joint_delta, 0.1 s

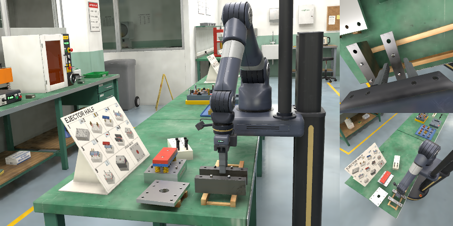R joints -80 57 82 0 41 80, 148 479 75, 0 0 -100, -1 -100 0, 42. Torso joints 592. Base. Camera 6 1712 531, 25 -95 -21, -97 -24 -5

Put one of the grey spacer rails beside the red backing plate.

R500501500500500500460 B500500500
